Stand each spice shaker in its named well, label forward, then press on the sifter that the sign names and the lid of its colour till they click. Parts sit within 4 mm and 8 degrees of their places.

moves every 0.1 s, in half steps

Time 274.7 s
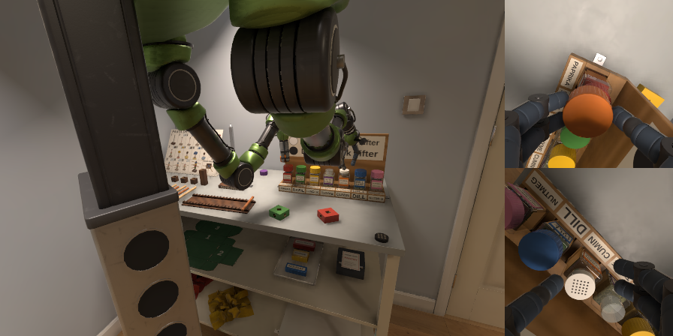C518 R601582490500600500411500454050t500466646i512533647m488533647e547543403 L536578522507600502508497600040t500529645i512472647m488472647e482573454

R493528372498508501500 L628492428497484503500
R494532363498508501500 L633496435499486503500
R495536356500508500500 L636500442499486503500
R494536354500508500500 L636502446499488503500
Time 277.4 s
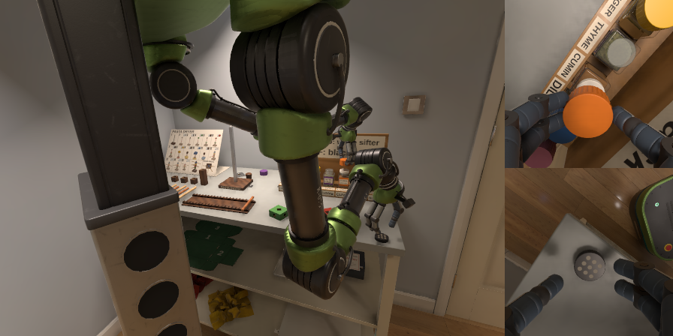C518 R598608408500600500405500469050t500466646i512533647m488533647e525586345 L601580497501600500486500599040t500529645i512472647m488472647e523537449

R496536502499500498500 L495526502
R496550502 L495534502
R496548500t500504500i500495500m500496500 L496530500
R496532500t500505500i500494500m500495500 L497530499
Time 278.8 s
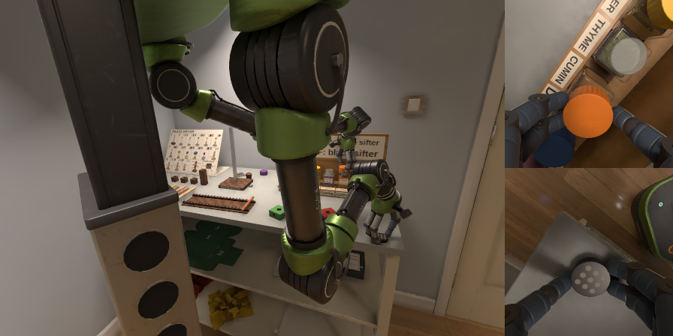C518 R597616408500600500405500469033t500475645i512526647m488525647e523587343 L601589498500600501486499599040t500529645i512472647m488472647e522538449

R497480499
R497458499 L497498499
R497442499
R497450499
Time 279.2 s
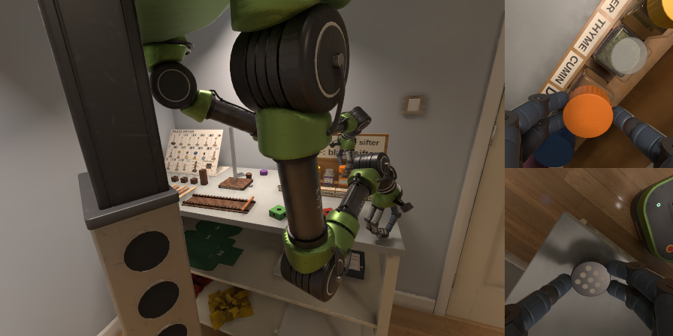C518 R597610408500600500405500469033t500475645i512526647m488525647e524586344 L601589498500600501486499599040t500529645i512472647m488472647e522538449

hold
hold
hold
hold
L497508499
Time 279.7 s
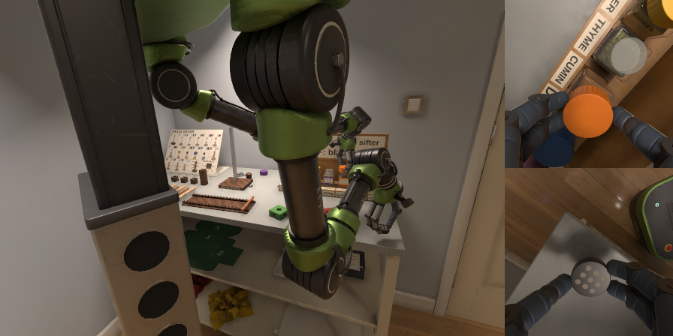C518 R597608408500600500405500469033t500475645i512526647m488525647e525586345 L601589498500600501486499599040t500529645i512472647m488472647e522538449

L497516499t500495499i500503499m500504499
L497518499t500498500i500501500m500501500
Lt500501500i500499500m500499500
L497504499t500502500i500498500m500498500
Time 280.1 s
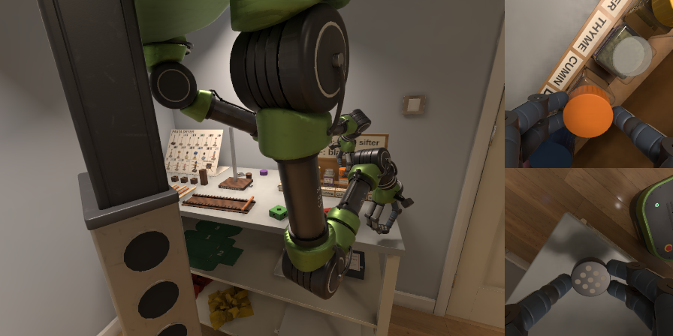C518 R597608408500600500405500469033t500475645i512526647m488525647e525586345 L601591498500600501486499599041t500530646i512471647m488471647e522538449

L497496499t500503500i500496500m500496500
L497474499t500504500i500495500m500495500
L499454492t500505500i500495500m500495500
L502456464497500499500
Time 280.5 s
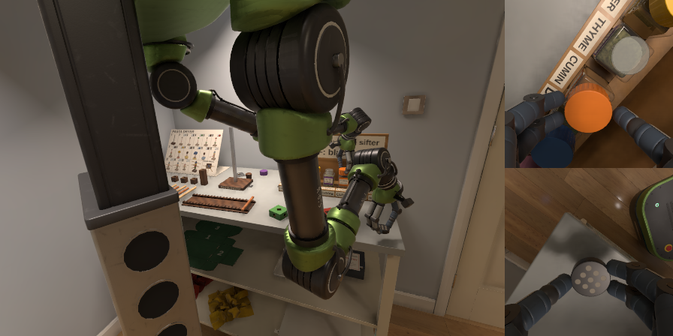C518 R597608408500600500405500469033t500475645i512526647m488525647e525586345 L601588498500600501486499599050t500534646i512467647m488467647e522538449

L505474437
L506498438
L503512462
L501526487
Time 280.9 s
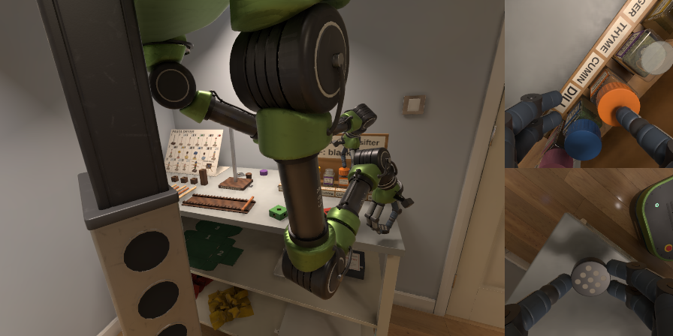C518 R597608408500600500405500469033t500475645i512526647m488525647e525586345 L602586489500600500486500599054t500536646i512465647m488465647e523540445

L497536499
L497546499
L497554499
L497554497
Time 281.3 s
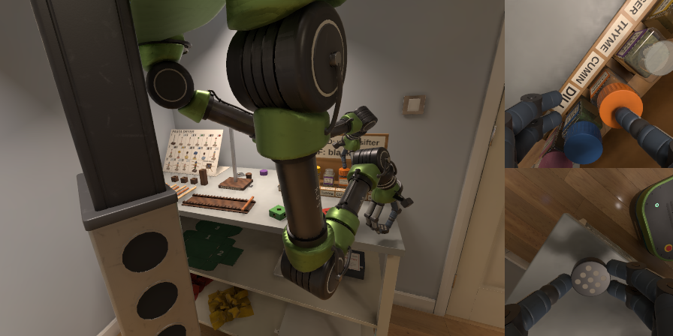C518 R597607408500600500405500469033t500475645i512526647m488525647e525586345 L602587489501600502485498599053t500535644i512465647m488465647e523540444

L497548497
R504502505 L497530497t500502503
L497510499
L496492500t500502504
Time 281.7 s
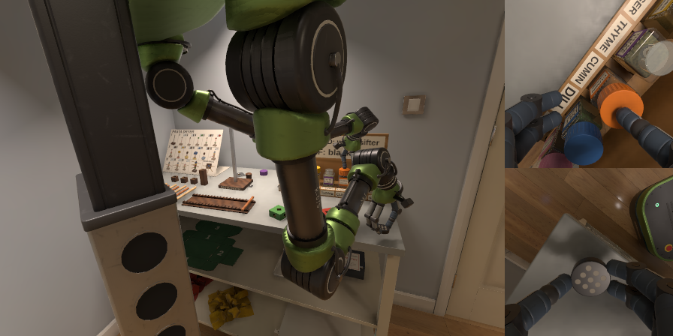C518 R597608408500600500405500469033t500475645i512526647m488525647e525586346 L602588489500600504485496599054t500536644i512465647m488465647e523540444

L496482506
L491482535
L486488563
L486498561t500499499
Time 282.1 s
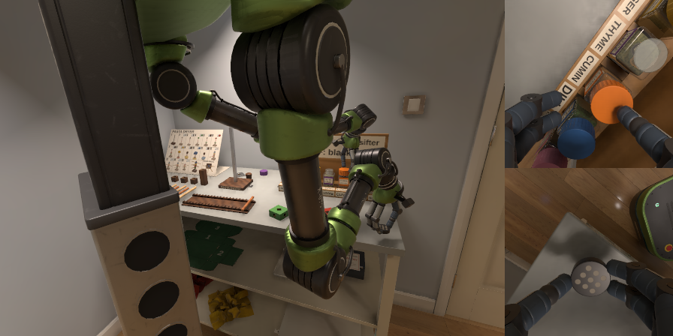C518 R598608408500600500405500469033t500475645i512526647m488525647e525586346 L602586493500600500486500599055t500538647i512465647m488465647e523539447

L488510536
L494526511
L496534502t500494499i500504500m500505500
L497532499t500494499i500505500
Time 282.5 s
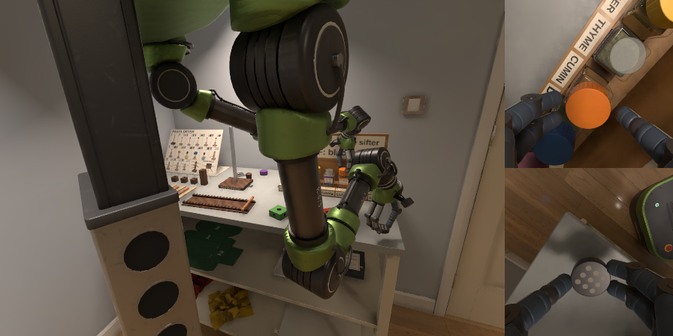C518 R597608408500600500405500469033t500475645i512526647m488525647e525586345 L601588498500600499486501599054t500536646i512465647m488465647e522538449

L497518499t500494500i500505500m500506500
Lt500494500i500505500m500506500
Lt500495500i500505500m500506500
Lt500500499i500506500m500502500
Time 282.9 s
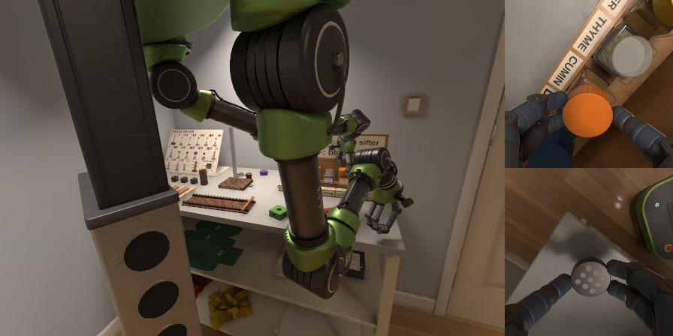C518 R597608408500600500405500469033t500475645i512526647m488525647e525586345 L601591498500600499486501599041t500530646i512471647m488472647e522538449

Lt500497499i500502499m500503499
Lt500493498i500504499m500505498
Li500503499
Lt500492498
Rt500505499m500495499 L497496499t500493499
L497486499i500504499
L497476499
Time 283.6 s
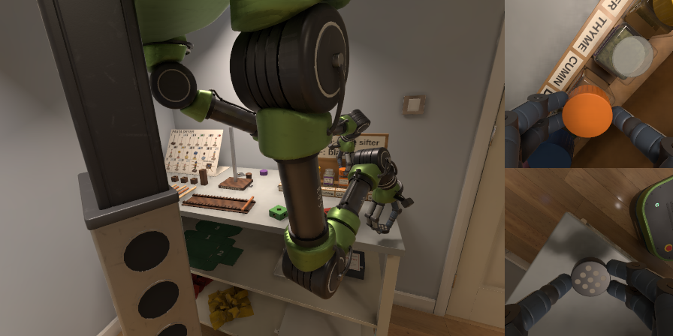C518 R597608408500600500405500469033t500475645i512526647m488525647e525586345 L601591498500600499486501599040t500529645i512471647m488472647e522538449

L497474499
hold
hold
hold
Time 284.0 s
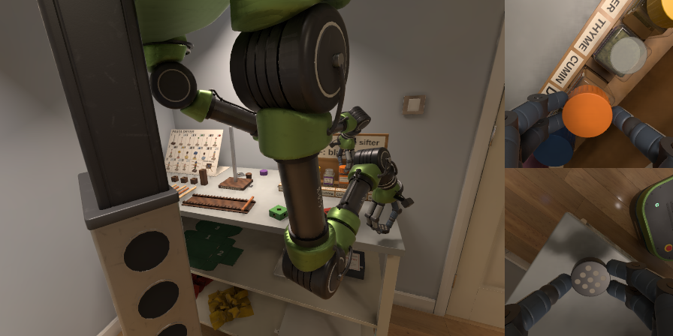C518 R597608408500600500405500469033t500475645i512526647m488525647e525586345 L601588498500600499486501599040t500528646i512471647m488472647e522538449

L497496499
hold
L497502499
L497514497
L498520496t500497499i500502499m500503499
L498518496t500501500i500501500m500501500
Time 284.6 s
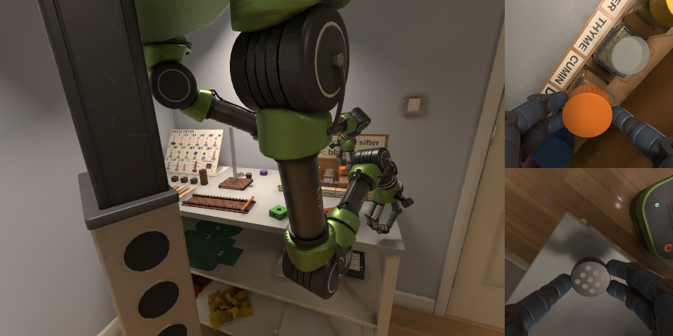C518 R597608408500600500405500469033t500475645i512526647m488525647e525586345 L601590498500600499486501599040t500529646i512471647m488472647e522538449

Lt500502500i500499500m500499500
Lt500503500i500497500m500497500
R498492510 L496486500t500504500i500496500m500496500
R495482528500498500500 L496464500t500506500i500494500m500494500
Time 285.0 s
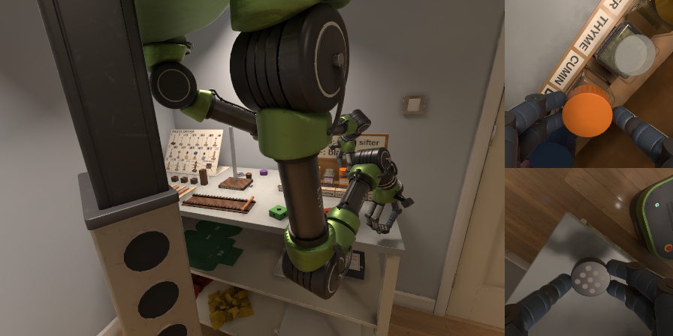C518 R597608408500600500405500469033t500475645i512526647m488525647e525586346 L601591498500600500486500599046t500532646i512469647m488469647e522538449

R491470554500496500500 L488452503i500496500m500496500
R488464577500494500500 L474458505t500503500
R485460601500492500500 L452470510t500503500i500497500m500497500
R484458617500490500500 L426478515i500498500
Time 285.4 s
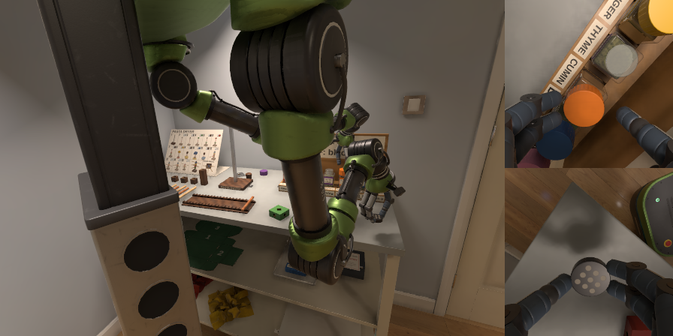C518 R596603419500600500406500466033t500475645i512526647m488525647e529584353 L598585498500600500486500599054t500536646i512465647m488465647e520541449

R483458625500490500500 L400476522502500499500
R482458628502490499500 L380478529
R481460629502490499500 L367480535501500497500
R481460629502488499500 L362482539
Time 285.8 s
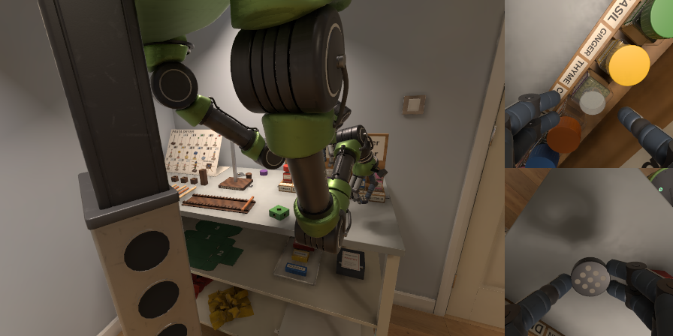C518 R594597438500600499408500461033t500475645i512526647m488525647e535577368 L583582502501600500486500599057t500538646i512463647m488464647e509555450

R481460631503488501500 L361486542
R483460630503488501500 L361490546500500500500
R483460630502488499500 L363494552
R483460630502488499500 L366498557502500499500
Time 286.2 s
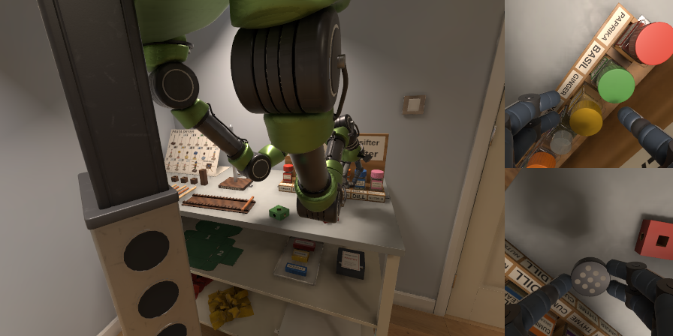C518 R591590463500600500411500454033t500475645i512526647m488525647e538567384 L558579511503600500486500599057t500538646i512463647m488463647e495566452

R482460628502488499500 L371502564
R484460627502490499500 L376506570502500499500
R483462625502490499500 L383512581
R483464625502490499500 L390518588
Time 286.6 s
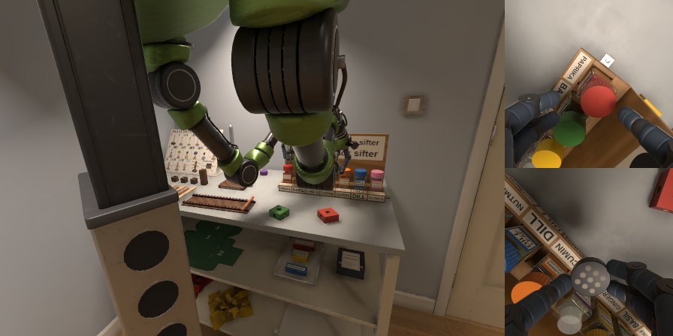C518 R589584482500600500414500449033t500475645i512526647m488524647e540552399 L539580521503600501486499599057t500538646i512463647m488463647e484572455

R485470614502490499500 L403528598500500500500
R488478597503492501500 L418536606
R492492567 L432544613
R495504537 L444550617501500502500
